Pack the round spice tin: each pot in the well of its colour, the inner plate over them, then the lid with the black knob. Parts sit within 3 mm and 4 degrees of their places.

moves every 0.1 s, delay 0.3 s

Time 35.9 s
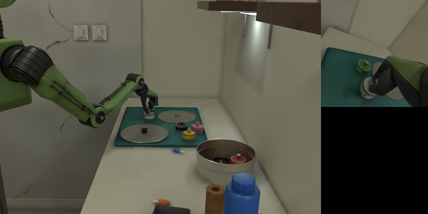C518 R483637638505599512560488579003t515535625i515561626m506543574r490540566e429614554

R501498500
R500485500t500505499i501493499m500500497r500500497
R501468499i501495499m500500497r500501497
R502453497500501500500
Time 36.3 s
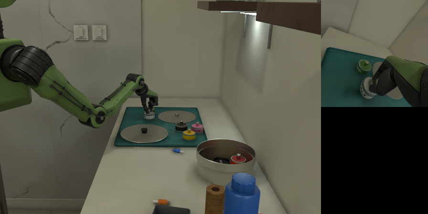C518 R483637638505599512561488579002t515534624i516558626m506543572r490540563e429614554

R505448491500503500500t501506498m500500497r500501498
R514458476500507500500
R523473461500512500500
R528487451500515500500
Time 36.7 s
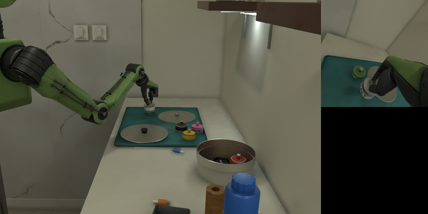C518 R485619636505599512562487577002t515534625i516558626m506544569r490541560e432609557

R530496448500517501500
R530500448499518501500
R530500448499519500500
R531500448500519500500
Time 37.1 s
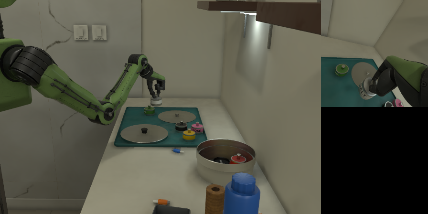C518 R496612617507599511577487562002t515534624i516558626m506544567r490541560e441611548

R531500447500520500500
R531500447500521500500
R531500447499521500500
R531500448499521500500
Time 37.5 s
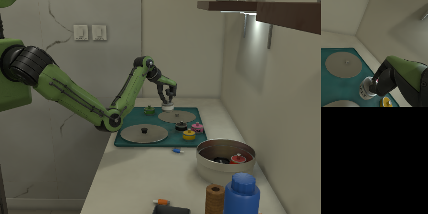C518 R509612595510599509592488538002t515534624i516558626m506544567r490541560e450612533

R530500447500522500500
R530500447500523500500
R530500447499522500500
R531499448499522500500
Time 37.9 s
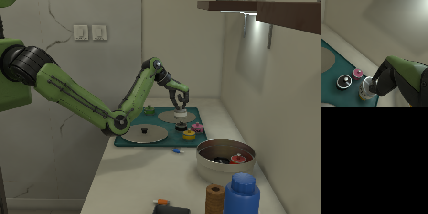C518 R524612570512599504599488502002t515534624i516558626m506544567r490541560e458609518

R531500447500522500500
R530499447500522500500
R530499447500521500500
R530499448500519499500
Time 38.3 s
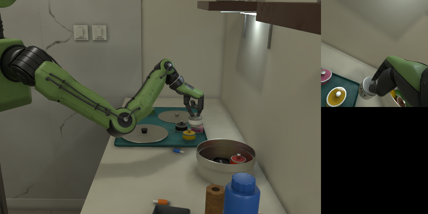C518 R538613548512599500595488470002t515534624i516558626m506544567r490541560e464603507

R529500448499517499500
R529500448499515500500
R530500447500513500500
R530500448500510499500
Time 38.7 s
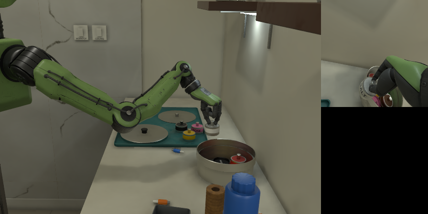C518 R550613528512599497584488447002t515534624i516558626m506544567r490541560e468595500

R528499451500507499500t502506499
R523499459
R518499469
R510500483
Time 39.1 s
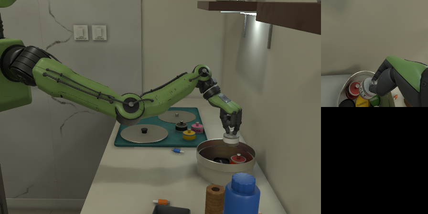C518 R564613504511599495574489434002t516534624i516558626m506544567r490541560e472586496

hold
hold
R499499501
hold
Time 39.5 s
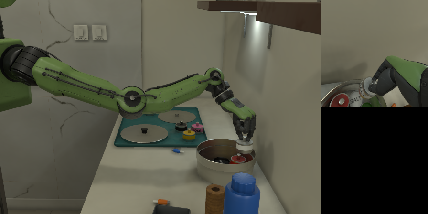C518 R568613497511599495574488434002t516534625i516558626m506544567r490541560e474582495

hold
hold
R499499500
hold
R499499500500500500500
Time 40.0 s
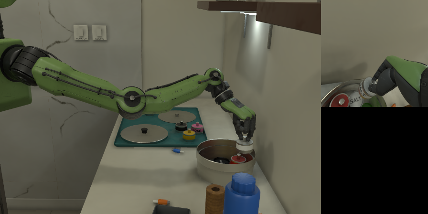C518 R568613497512599495574488434002t516534625i516558626m506544567r490541560e474583495

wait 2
R499514500500501500500
R498529500
R498537500
R500536499
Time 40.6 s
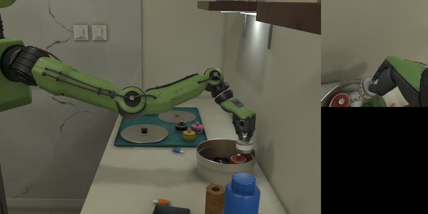C518 R567617497511599494573488433002t516534625i516558626m506544567r490541560e473583495

R500533500500499500500
R499529500500498500500
R499521500500498500500
R500513500
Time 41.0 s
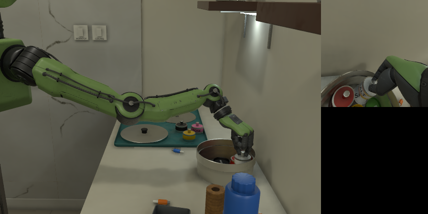C518 R567630497511599494574488434002t516534625i516558626m506544567r490541560e471589496

R500505500500499499500t499506498
R500501501
R499500501500500500500
hold
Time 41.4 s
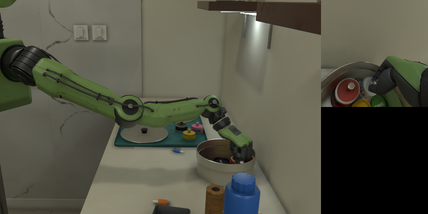C518 R567637497512599495575488435002t516534625i516558626m506544567r490541560e471591496

R500500500t500504499i500496499
Rt500501500i500499500
R500499500t500499500i500501500
R499498500t500498500i500502500
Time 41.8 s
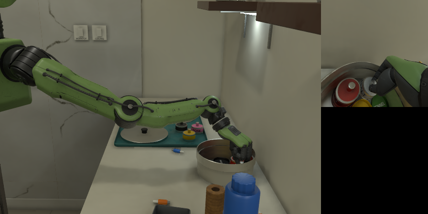C518 R567637497512599495575488435002t516534624i516559626m506544567r490541560e470591496

R500496500t500496500i500503500
R500483500500502500500t500496500i500504500
R499468502500503500500t500496500i499505499m500500502r500499503
R495457509t500499500i499503499r500499504
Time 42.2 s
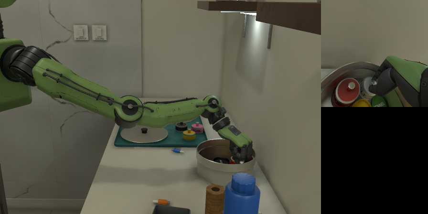C518 R567636497512599495575488435006t516532624i516561626m506544567r490541560e471590496

R490455518m500500502r500499505
R482468533500498500500m500500502
R475486546500494500500i500499500m500500502r500500502
R472499554500490501500i500499500m500500502
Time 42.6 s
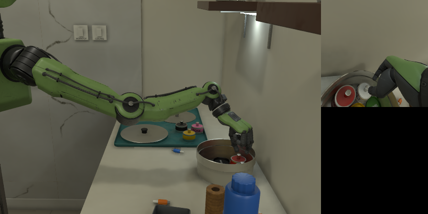C518 R565620501512599494573487433010t516529624i515565625m506544569r490540564e472587495

R472503554500487501500m500500502
R472505554499484501500m500500502
R472505554499481502500m500500502
R472504555499479502500m500500502
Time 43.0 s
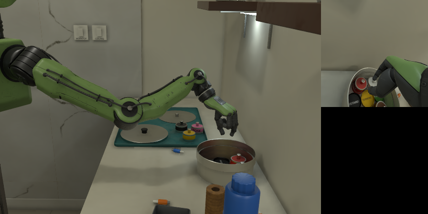C518 R554617522512599495582487443010t516529624i515565626m506543572r490540566e469595498

R473504556498477502500
R473505556498475501500
R473504555498475501500
R473504555498475501500
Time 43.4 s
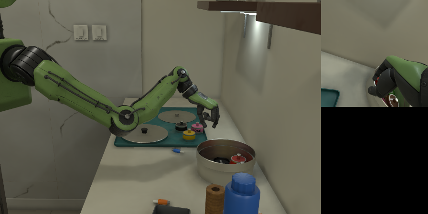C518 R542619545511599497595488471010t516529624i515564625m506543574r490540566e464603505

R473503556497475501500
R472504556497474501500
R472503556497475500500
R472504555498475500500
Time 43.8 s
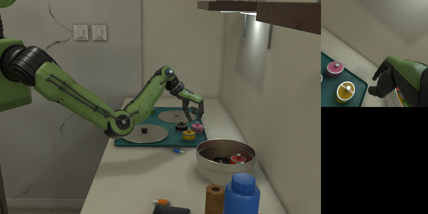C518 R528621571511599497598490514010t516529624i515564625m506543574r490540566e458609516

R472504555497476499500
R472504555498477499500
R471504555498478499500
R471504555498478499500
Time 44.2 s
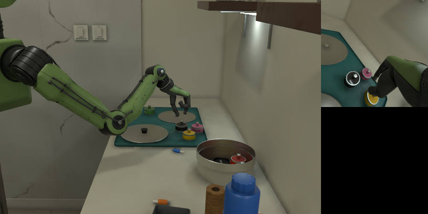C518 R516622594513599497586490549010t516529624i515564625m506543574r490540566e451612530

R472504555498479499500
R471504555499481499500
R471504554499482499500
R471504554499483499500
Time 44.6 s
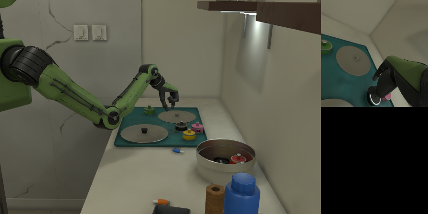C518 R504624617515599498566491574010t516529624i515564625m506543574r490540566e443611545

R472504554500484499500
R472505553500486500500
R473506551501488500500
R477508543501491500500
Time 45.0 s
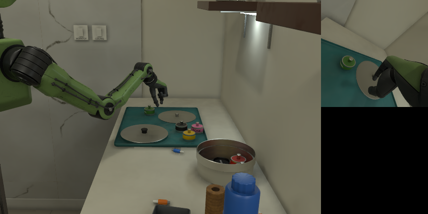C518 R492626641516599501545492589010t516529624i515564625m506543574r490540566e436604559

R482509532501493500500
R491506517
R497502505
hold
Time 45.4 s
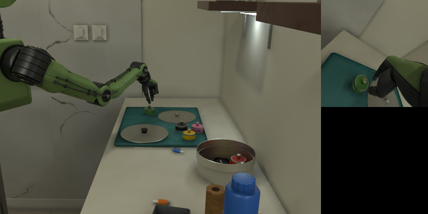C518 R484629656516599503534492594010t516529624i515564625m506543574r490540566e433593569

R499500499500500500500
R499501500t500498500i500502500
R500509500
R501516500
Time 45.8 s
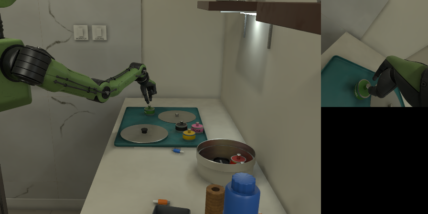C518 R483629657516599504533491594010t516529624i515564625m506543574r490540566e432593570

R501518500
R500514500
R500509500
R500503500
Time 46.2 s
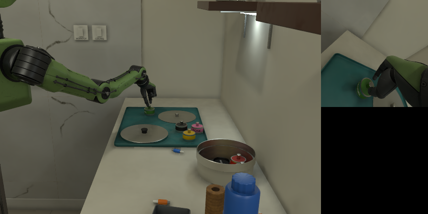C518 R483635658516599504534491594012t515527625i515566625m506543574r490540566e432593570

hold
hold
hold
Rt500499500
Rt499499500
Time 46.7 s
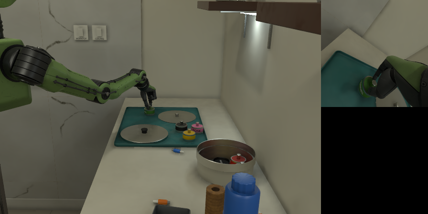C518 R483637657516599504534491594012t515527624i515566625m506543574r490540566e432593570

hold
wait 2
Rt500504500i500496500
R501501500t500505500i500495500
Rt500505500i500495500
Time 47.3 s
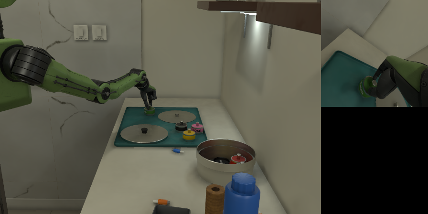C518 R483637657516599504534491594013t515527624i515566625m506543574r490540566e432593570

Rt500505500i500494500
Rt500505500i500499500
Rt501505500
Rt501505500
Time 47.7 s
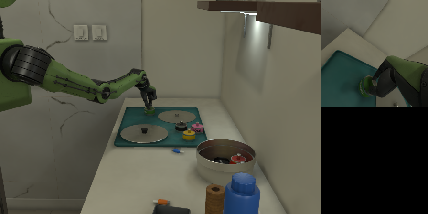C518 R483637657516599504534491594005t514532624i515561626m506543574r490540566e432593570

Rt501503499i501493498m500500499
R500498500t500503499i501490498m500500497r500500497
R500484500t500504498
R500468500t501506498i501493498m500500497r500500497
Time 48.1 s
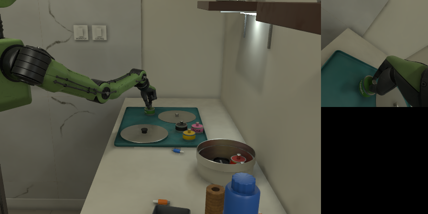C518 R483637657516599503534491594002t515535625i515561626m506543574r490540566e432593570

R501453497500501500500i501495498m500500497r500501497
R504447489500502500500m500500497
R512456472500505500500
R518474455500509500500
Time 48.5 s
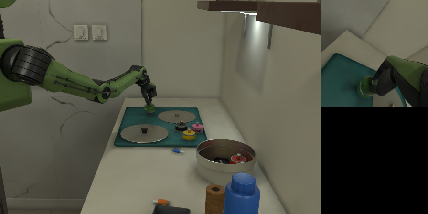C518 R483628657516599503534491594002t515534625i516558625m506543571r490540562e433592570

R522490446500512501500
R524498443500514501500
R524501443499515500500
R524501443499516500500
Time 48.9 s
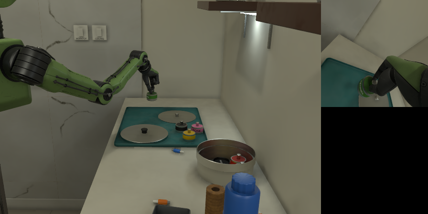C518 R489612643517599503543490590002t515534624i516558625m506544568r490541560e437599563

R525501442499517500500
R525501441499519500500
R525501442500520500500
R524500442500520500500
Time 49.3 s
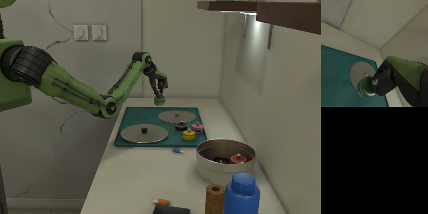C518 R499612619516599499562491578002t515534624i516558625m506544568r490541560e443608549

R524500443499521500500
R525500442499522501500
R525500442499523500500
R524500442500524500500
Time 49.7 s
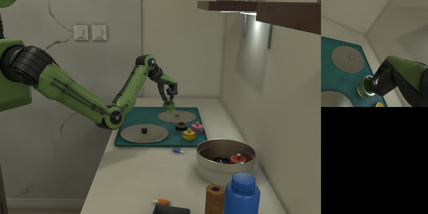C518 R511612591515599493584491553002t515534624i516558625m506544568r490541560e451611533

R524500442500525500500
R524500442499526500500
R524500442499526500500
R524500443500527500500
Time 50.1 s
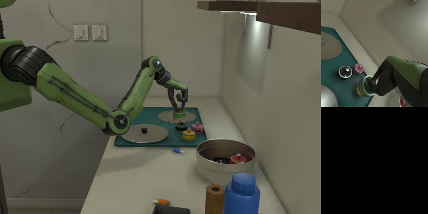C518 R522612567511599489598491520002t515534624i516558625m506544568r490541560e458609517

R524500443500528500500
R524500442499528500500
R524499442499527500500
R523499442499526500500
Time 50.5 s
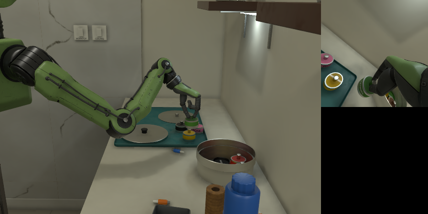C518 R531613545506599486598491485002t515534624i516558625m506544568r490541560e464602504

R523500442499525500500
R524500442500522499500
R524499443500518499500
R522499446499515500500
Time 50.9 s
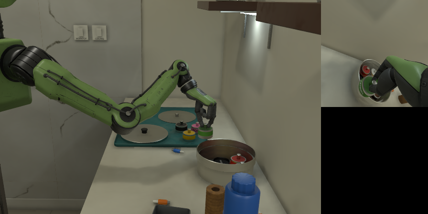C518 R541613521499599484585492447002t515534624i516558625m506544568r490541560e469594496

R518500454500510500500
R513500465499506499500
R507499481499502499500
hold
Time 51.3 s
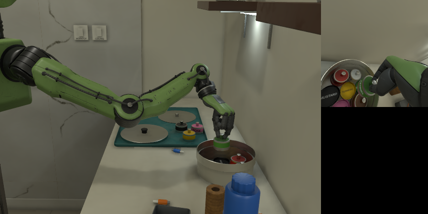C518 R552613497495599485568492427002t515534624i516558625m506544568r490541560e472586492

hold
hold
hold
R500500500
